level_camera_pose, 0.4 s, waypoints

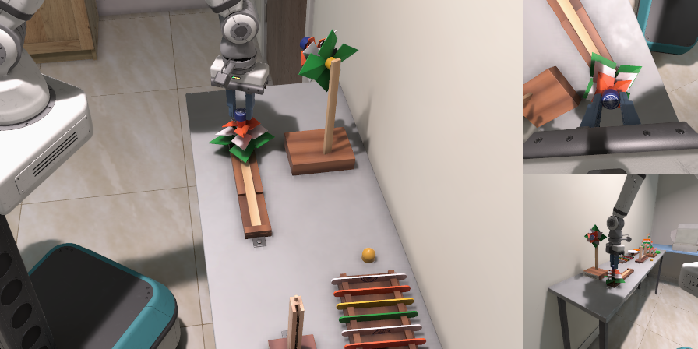R -41 921 1120, 0 100 0, -96 0 28, 27. Base. Camera 1037, 0 70 71, 100 0 0
R490730530500600500404500528027 B500500500

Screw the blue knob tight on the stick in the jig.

R490730530501600500406501535039
